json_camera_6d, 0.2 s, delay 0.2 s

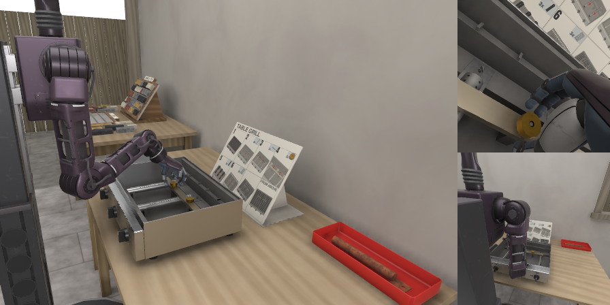R -207 113 1176, -3 95 31, 93 -8 35, 37, tips 11 15 104, 20 65 105, 5 64 105, -9 35 52, -18 34 46. Base. Camera 537, 3 -95 -31
{"arm": {"position": [-0.207, 0.113, 1.176], "rotation": [-0.354, -0.299, 0.886, 0.935, -0.081, 0.346], "gripper": 0.037, "thumb": [0.011, 0.015, 0.104], "index": [0.020, 0.065, 0.105], "middle": [0.005, 0.064, 0.105], "ring": [-0.009, 0.035, 0.052], "little": [-0.018, 0.034, 0.046]}, "base": [0.000, 0.000, 0.000]}

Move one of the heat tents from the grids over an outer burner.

{"arm": {"position": [-0.205, 0.095, 1.170], "rotation": [-0.613, -0.263, 0.745, 0.789, -0.165, 0.591], "gripper": 0.035, "thumb": [0.012, 0.015, 0.104], "index": [0.020, 0.063, 0.106], "middle": [0.005, 0.064, 0.105], "ring": [-0.009, 0.034, 0.055], "little": [-0.018, 0.033, 0.050]}, "base": [0.000, 0.000, 0.000]}
